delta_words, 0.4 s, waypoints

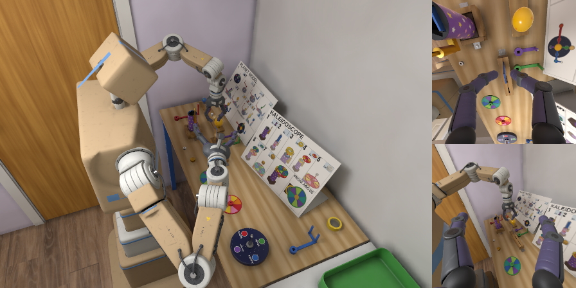R 13 695 777, -3 7 100, 98 21 1, 126, tips 0 -74 146, 0 74 147. L 13 945 1142, -2 100 0, 97 2 24, 21, tips 0 19 146, 0 -18 146. Base. Camera 1098, 1 70 71, 100 -2 0

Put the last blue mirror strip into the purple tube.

R right 0 tipaway 0 L right 7 down 24 near 29 ccw 8 tipright 1 close 1t500500500i500500500 B500500500
